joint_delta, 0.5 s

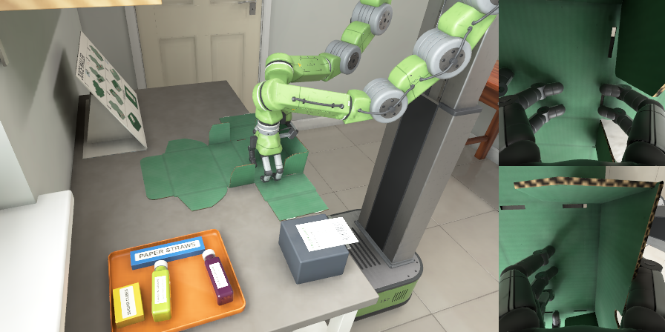R joints -23 -2 40 64 135 129 -24, 467 -25 877, -2 1 -100, -100 -2 2, 79, tips 19 -47 146, 18 47 146, -18 47 146, -18 -47 146. L joints -12 19 11 70 138 124 62, 546 91 861, 1 -1 -100, -4 100 -1, 47, tips 18 31 131, 18 -32 131, -18 -32 131, -18 32 131. Torso joints 793. Base. Camera 874 871 1506, -27 -76 -59, -95 32 3

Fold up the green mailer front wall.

R503519482471507498498501t499499500i500499501m500500500r500499502 L515479551524433596418506t500502502i500497503m500500501r500499499 T499 B500500500
